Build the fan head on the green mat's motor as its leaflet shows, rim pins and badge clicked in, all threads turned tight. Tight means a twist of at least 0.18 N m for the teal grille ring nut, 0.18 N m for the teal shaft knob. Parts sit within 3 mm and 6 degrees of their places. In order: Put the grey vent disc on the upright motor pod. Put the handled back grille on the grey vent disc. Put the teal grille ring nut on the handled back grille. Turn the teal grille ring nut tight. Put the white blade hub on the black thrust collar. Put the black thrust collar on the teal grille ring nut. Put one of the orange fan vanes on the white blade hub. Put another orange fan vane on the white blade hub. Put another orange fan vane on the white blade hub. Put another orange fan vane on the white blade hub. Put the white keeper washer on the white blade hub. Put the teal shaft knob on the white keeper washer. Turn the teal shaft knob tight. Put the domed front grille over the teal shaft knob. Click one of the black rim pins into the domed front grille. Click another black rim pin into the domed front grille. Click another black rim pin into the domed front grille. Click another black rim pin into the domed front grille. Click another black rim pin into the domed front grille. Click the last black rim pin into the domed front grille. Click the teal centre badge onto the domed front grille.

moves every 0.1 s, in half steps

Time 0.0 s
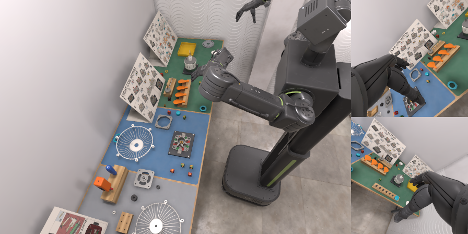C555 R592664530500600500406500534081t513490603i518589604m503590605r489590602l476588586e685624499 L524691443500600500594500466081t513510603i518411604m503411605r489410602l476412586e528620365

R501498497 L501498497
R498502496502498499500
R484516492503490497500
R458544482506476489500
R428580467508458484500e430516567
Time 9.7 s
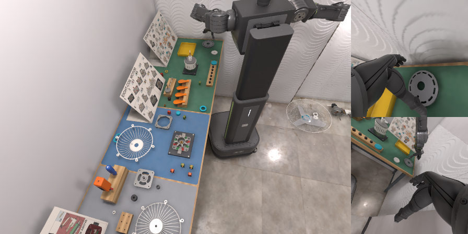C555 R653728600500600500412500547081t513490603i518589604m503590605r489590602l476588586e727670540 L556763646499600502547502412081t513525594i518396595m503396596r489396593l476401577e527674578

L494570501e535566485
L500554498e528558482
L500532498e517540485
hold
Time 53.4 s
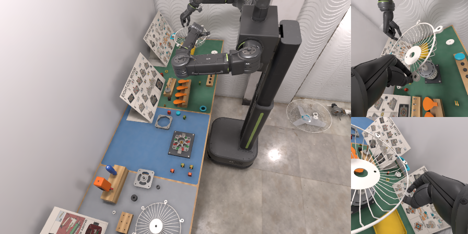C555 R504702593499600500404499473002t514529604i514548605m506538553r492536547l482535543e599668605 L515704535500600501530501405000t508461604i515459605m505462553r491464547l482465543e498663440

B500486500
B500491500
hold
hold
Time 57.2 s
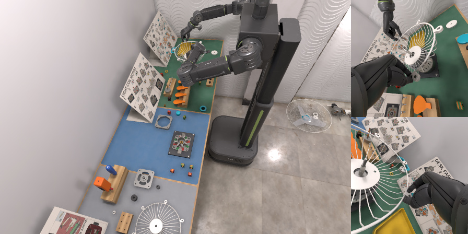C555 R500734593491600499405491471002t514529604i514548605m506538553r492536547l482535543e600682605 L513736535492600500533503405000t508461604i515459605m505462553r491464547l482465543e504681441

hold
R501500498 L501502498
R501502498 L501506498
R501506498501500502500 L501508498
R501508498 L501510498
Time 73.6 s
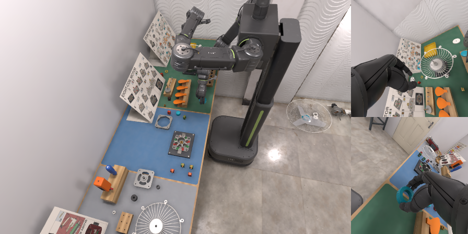C555 R527758465499600499477499403039t513513605i520565606m505565605r492534548l482535543e567718552 L509675519491600500533503406008t512475604i513445605m505463562r491466555l482467550e499637424

R484436607
R481440618499496498500
R482442622499496498500
R482444622
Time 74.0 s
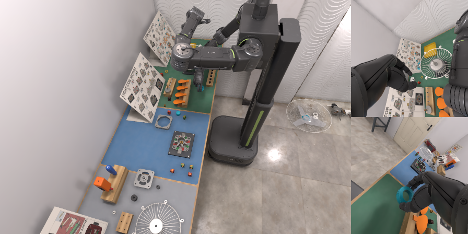C555 R523748485499600499480499402039t513513605i520565606m505565605r492534548l482535543e567712568 L509675519491600500533503406008t512475604i513445605m505463562r491466555l482467550e499637424

R480444623502494499500
R480442621
R480442621500494500500
R480442621
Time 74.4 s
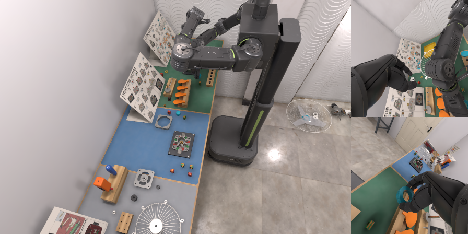C555 R520739503499600499482499402039t513513605i520565606m505565605r492534548l482535543e570703583 L509675519491600500533503406008t512475604i513445605m505463562r491466555l482467550e499637424

R480442623499496498500
R480442623
R480444623502496499500
R480444623502496499500e523428556
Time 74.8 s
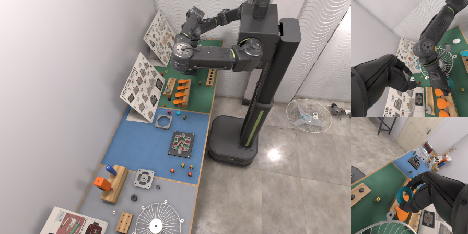C555 R516729526500600499485499401039t513513605i520565606m505565605r492534548l482535543e575692594 L509675519491600500533503406008t512475604i513445605m505463562r491466555l482467550e499637424

R478450623502496499500e522426552
R477456626500496500500e520424546
R480466627500496500500e521438535
R480474627500496500500e515440529
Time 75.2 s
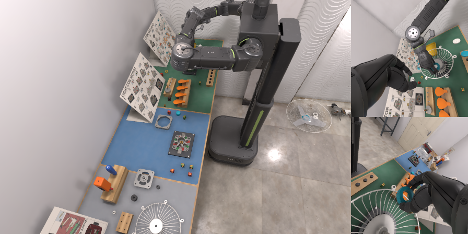C555 R512722548500600499487499401039t513513605i520565606m505565605r492534548l482535543e579680602 L509675519491600500533503406008t512475604i513445605m505463562r491466555l482467550e499637424

R482490614e509446522
R484510594502498499500t500519496r500501499l500500499e504464513
R490526566502498499500
R494536537
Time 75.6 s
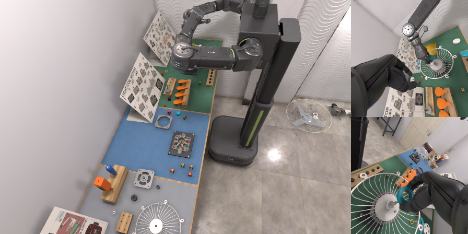C555 R510724564500600499489499401039t513513604i520565606m505565605r492535547l482535543e581673605 L509675519491600500533503406008t512475604i513445605m505463562r491466555l482467550e499637424

R498532515
R501520504
hold
hold
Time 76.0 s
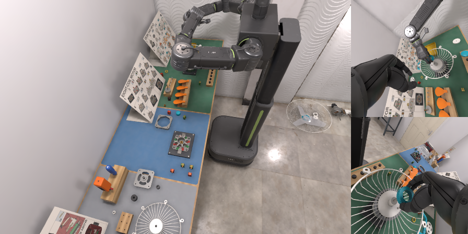C555 R509727565500600499489499401039t513513604i520565606m505565605r492535547l482535543e581675605 L509675519491600500533503406008t512475604i513445605m505463562r491466555l482467550e499637424

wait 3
R501498496
hold
hold
R503498495
hold
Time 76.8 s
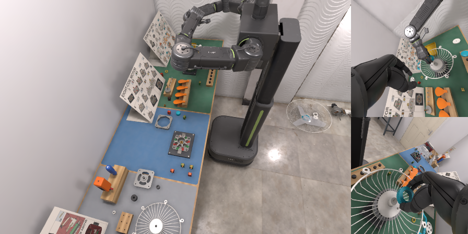C555 R509727565500600499489499401039t513513604i520565606m505565605r492535547l482535543e581675605 L509675519491600500533503406008t512475604i513445605m505463562r491466555l482467550e499637424

hold
R501498498
hold
R501508496
R500518494
R500534494502500499500
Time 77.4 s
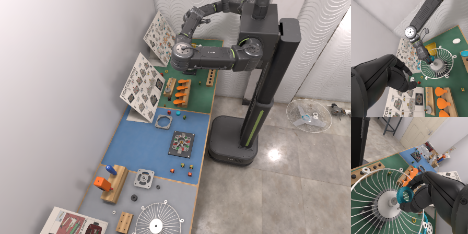C555 R509729564500600499489499401039t513513604i520565606m505565605r492535547l482535543e580675605 L509675519491600500533503406008t512475604i513445605m505463562r491466555l482467550e499637424

R501546496
R501554498
R503556497
R503550497500500500500t502519496r500501500
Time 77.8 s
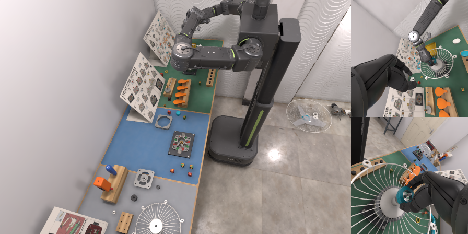C555 R509737564501600500489500401039t513513604i520565606m505565605r492535547l482535543e580679603 L509675519491600500533503406008t512475604i513445605m505463562r491466555l482467550e499637424

R501542498
R501526498
hold
hold
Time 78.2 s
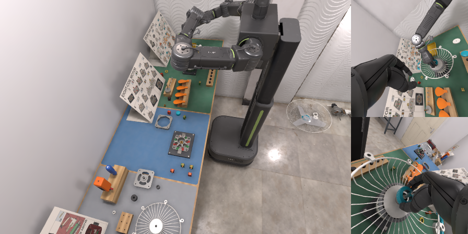C555 R509743564501600500489500401039t513513604i520565606m505565605r492536547l482535543e579681602 L509675519491600500533503406008t512475604i513445605m505463562r491466555l482467550e499637424

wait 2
R501500498
R501504498
R501508498
R501508498
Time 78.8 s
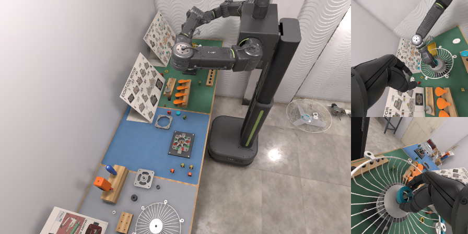C555 R509744564501600500489500401039t513513604i520565606m505565605r492536547l482535543e579682602 L509675519491600500533503406008t512475604i513445605m505463562r491466555l482467550e499637424

R501510498
R501510498
R501510498
R501510498
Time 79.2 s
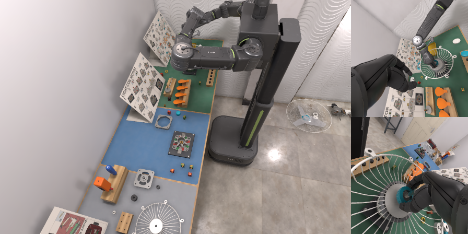C555 R509746564501600500489500401039t513513604i520565606m505565605r492536547l482535543e579682601 L509675519491600500533503406008t512475604i513445605m505463562r491466555l482467550e499637424

R501510498
R501510498
hold
hold
